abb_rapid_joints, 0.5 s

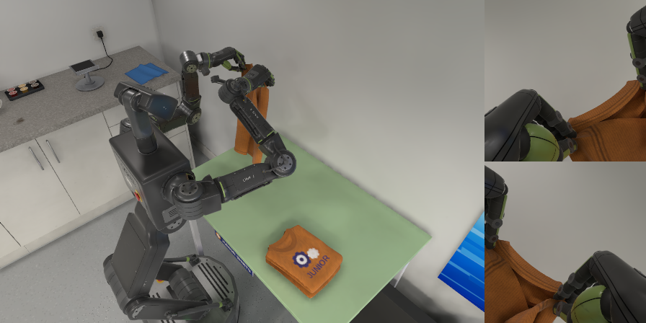R joints 88 13 -48 111 24 -95 54, 527 13 1325, 66 19 -73, 72 13 69, 0, tips 15 37 124, 21 49 125, 4 48 124, -13 47 122, -27 49 109. L joints 70 18 -11 119 29 -99 22, 531 158 1326, 66 -20 -72, -71 14 -69, 0, tips 15 -39 124, 21 -52 126, 3 -51 124, -13 -47 122, -28 -49 109. Torso joints 445. Base. Camera -209 -875 1986, 42 60 -68, 80 -60 -4
T_ROB_R: MoveAbsJ [88.3,13.0,-48.0,110.7,23.5,-95.2,54.0], vmax, fine, tool0;
T_ROB_R: g_MoveTo 0.0;
T_ROB_R: Set_thumb [15.3,36.9,124.3];
T_ROB_R: Set_index [21.3,49.1,125.3];
T_ROB_R: Set_middle [4.3,47.7,123.8];
T_ROB_R: Set_ring [-12.8,47.1,121.9];
T_ROB_R: Set_little [-27.2,49.1,109.2];
T_ROB_L: MoveAbsJ [69.8,17.9,-11.5,118.6,29.0,-98.8,22.1], vmax, fine, tool0;
T_ROB_L: g_MoveTo 0.0;
T_ROB_L: Set_thumb [15.5,-39.3,124.1];
T_ROB_L: Set_index [20.9,-51.8,126.1];
T_ROB_L: Set_middle [3.4,-50.8,124.0];
T_ROB_L: Set_ring [-12.9,-47.1,121.8];
T_ROB_L: Set_little [-28.0,-49.3,109.1];
Set_torso [444.5];
Set_base [0.0,0.0,0.0];

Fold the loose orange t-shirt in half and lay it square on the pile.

T_ROB_R: MoveAbsJ [91.5,10.6,-53.1,110.9,21.1,-98.5,59.2], vmax, fine, tool0;
T_ROB_R: Set_thumb [20.8,78.8,100.5];
T_ROB_R: Set_index [18.0,24.1,111.5];
T_ROB_R: Set_middle [5.0,38.3,118.4];
T_ROB_R: Set_ring [-12.8,48.0,121.9];
T_ROB_R: Set_little [-27.1,49.1,109.2];
T_ROB_L: MoveAbsJ [67.6,20.1,-6.8,119.6,34.2,-97.1,19.1], vmax, fine, tool0;
T_ROB_L: Set_thumb [21.0,-79.7,100.0];
T_ROB_L: Set_index [18.9,-26.1,113.3];
T_ROB_L: Set_middle [4.7,-41.5,118.7];
T_ROB_L: Set_ring [-12.9,-47.0,121.8];
T_ROB_L: Set_little [-27.9,-49.3,109.1];
Set_base [-0.2,0.1,0.0];
